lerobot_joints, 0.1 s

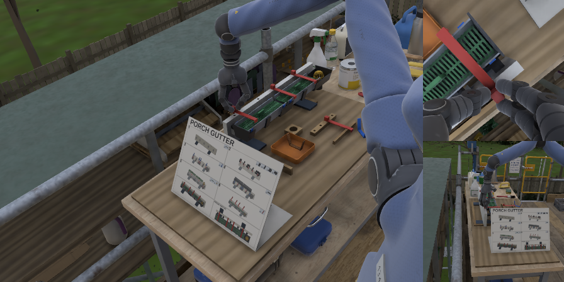R joints 0 120 -29 89 -59 30 84, 488 -927 198, 3 1 -100, 99 10 3, 6, tips 0 -15 176, 15 12 177, -15 15 178. Torso joints 691. Base. Camera 348 389 1050, 15 -78 -61, -99 -9 -13
{"j1.pos": -0.2, "j2.pos": 119.5, "j3.pos": -28.9, "j4.pos": 88.7, "j5.pos": -59.3, "j6.pos": 30.3, "j7.pos": 84.5, "grip.pos": 4, "thumb_x.pos": 0.0, "thumb_y.pos": -15.0, "thumb_z.pos": 176.0, "index_x.pos": 15.2, "index_y.pos": 12.2, "index_z.pos": 177.4, "middle_x.pos": -15.2, "middle_y.pos": 15.0, "middle_z.pos": 178.0, "t1.pos": 691.1, "forward.pos": 0.0, "left.pos": 0.0, "turn_left.pos": 0.0}

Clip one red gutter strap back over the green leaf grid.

{"j1.pos": 0.0, "j2.pos": 119.3, "j3.pos": -29.1, "j4.pos": 88.9, "j5.pos": -59.2, "j6.pos": 30.0, "j7.pos": 84.5, "grip.pos": 0, "thumb_x.pos": 0.0, "thumb_y.pos": 3.6, "thumb_z.pos": 167.4, "index_x.pos": 15.2, "index_y.pos": -1.8, "index_z.pos": 171.4, "middle_x.pos": -15.2, "middle_y.pos": -2.0, "middle_z.pos": 171.0, "t1.pos": 691.1, "forward.pos": 0.0, "left.pos": 0.0, "turn_left.pos": 0.0}
